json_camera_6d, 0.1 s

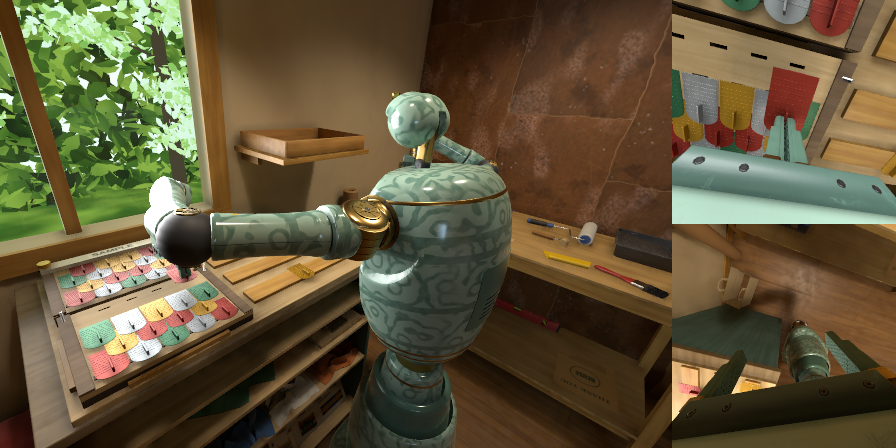R 324 -167 1261, -7 92 39, 97 16 -19, 110. L -397 126 787, -3 93 37, 69 -25 68, 3. Base. Camera 567, 6 -92 -40
{"right": {"position": [0.324, -0.167, 1.261], "rotation": [0.240, -0.368, 0.898, 0.968, 0.156, -0.194], "gripper": 0.110}, "left": {"position": [-0.397, 0.126, 0.787], "rotation": [-0.725, -0.278, 0.630, 0.688, -0.250, 0.681], "gripper": 0.003}, "base": [0.000, 0.000, 0.000]}

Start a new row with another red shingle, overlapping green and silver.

{"right": {"position": [0.324, -0.167, 1.261], "rotation": [0.240, -0.368, 0.898, 0.968, 0.155, -0.195], "gripper": 0.110}, "left": {"position": [-0.434, 0.139, 0.750], "rotation": [-0.725, -0.274, 0.632, 0.688, -0.243, 0.684], "gripper": 0.000}, "base": [0.000, 0.000, 0.000]}
